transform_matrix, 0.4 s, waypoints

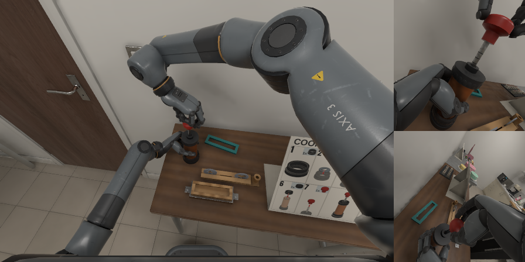R 515 26 247, 0 -2 -100, -37 -93 2, 36, tips 17 19 124, 26 69 124, 6 73 125, -13 40 66. L 514 12 81, -14 -89 -44, -98 18 -4, 36, tips 17 -16 123, 25 -66 124, 6 -72 124, -14 -43 56. Base. Head 0 53. Camera 124 0 699, 61 0 -79, 0 -100 0
right matrix: 0.929 -0.371 -0.005 0.515 -0.371 -0.929 -0.021 0.026 0.004 0.021 -1.000 0.247; gripper: 0.036; thumb: 0.017 0.019 0.124; index: 0.026 0.069 0.124; middle: 0.006 0.073 0.125; ring: -0.013 0.040 0.066
left matrix: -0.112 -0.984 -0.140 0.514 -0.431 0.175 -0.885 0.012 0.895 -0.039 -0.444 0.081; gripper: 0.036; thumb: 0.017 -0.016 0.123; index: 0.025 -0.066 0.124; middle: 0.006 -0.072 0.124; ring: -0.014 -0.043 0.056
base: 0.000 0.000 0.000
head: 0.001 0.919

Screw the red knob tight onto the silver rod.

right matrix: 0.913 -0.409 -0.005 0.515 -0.409 -0.912 -0.021 0.026 0.004 0.021 -1.000 0.242; gripper: 0.016; thumb: 0.019 0.042 0.119; index: 0.025 0.061 0.123; middle: 0.006 0.061 0.122; ring: -0.013 0.040 0.063
left matrix: -0.109 -0.984 -0.142 0.514 -0.426 0.175 -0.888 0.012 0.898 -0.037 -0.438 0.080; gripper: 0.021; thumb: 0.018 -0.051 0.113; index: 0.025 -0.054 0.121; middle: 0.005 -0.053 0.117
